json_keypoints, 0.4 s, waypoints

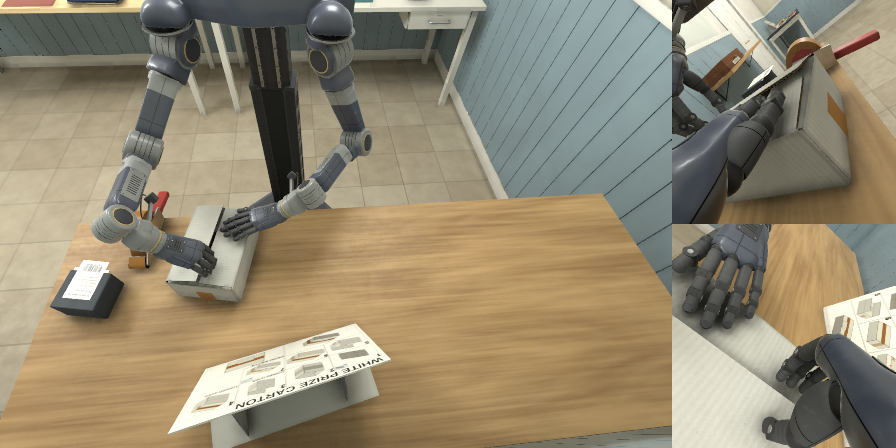R 575 -126 930, 0 0 -100, 1 100 0, 41, tips 14 17 125, 21 72 126, 5 73 125, -13 73 121, -27 75 110. L 425 -5 862, 10 -34 -94, -26 90 -35, 30, tips 56 -104 74, 27 -143 97, 4 -153 102, -17 -145 97, -40 -122 85. Base. Camera 958 232 1745, -54 1 -84, -3 100 3
{"right": {"points": [575.1, -126.6, 1050.0, 574.4, -156.3, 929.9, 575.1, -95.8, 930.2], "thumb": [14.5, 17.0, 124.6], "index": [20.6, 72.3, 125.5], "middle": [4.5, 72.8, 125.3], "ring": [-13.0, 72.7, 121.4], "little": [-27.1, 75.2, 109.5]}, "left": {"points": [412.8, 35.4, 974.7, 418.6, 17.4, 853.6, 431.7, -27.3, 871.1], "thumb": [55.6, -103.5, 74.3], "index": [26.8, -143.2, 97.0], "middle": [4.2, -153.2, 102.0], "ring": [-17.4, -145.4, 97.1], "little": [-40.3, -122.5, 85.3]}, "base": [0.0, 0.0, 0.000]}

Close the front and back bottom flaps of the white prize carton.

{"right": {"points": [574.9, -126.1, 1037.8, 574.4, -142.8, 917.3, 574.8, -102.2, 918.5], "thumb": [15.8, 27.1, 123.8], "index": [20.5, 72.4, 125.5], "middle": [4.5, 72.9, 125.2], "little": [-27.2, 74.5, 109.5]}, "left": {"points": [414.6, 36.3, 973.5, 419.9, 18.5, 852.6, 432.8, -24.2, 868.7], "thumb": [55.9, -103.5, 74.4], "index": [26.8, -143.6, 96.3], "middle": [2.0, -148.8, 106.8], "ring": [-18.1, -145.0, 97.7], "little": [-39.9, -122.2, 85.6]}, "base": [0.0, -0.1, 0.000]}
